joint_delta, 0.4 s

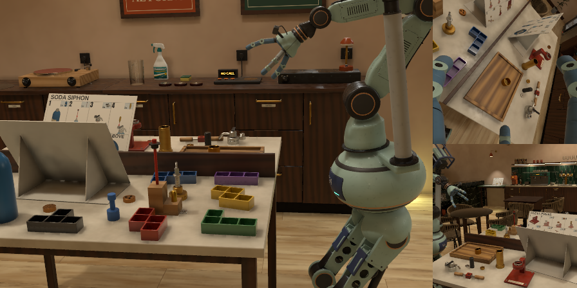R joints 13 -46 139 2 28 79, 310 -69 1251, 76 -18 -63, -11 -98 15, 142, tips 0 -82 147, 71 41 147, -71 41 147. Torso joints 274. Base. Camera 629 1776 1493, -8 -96 -27, -100 9 -4

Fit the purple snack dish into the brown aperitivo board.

R500500501499500501482t500519506i484491505m516491505
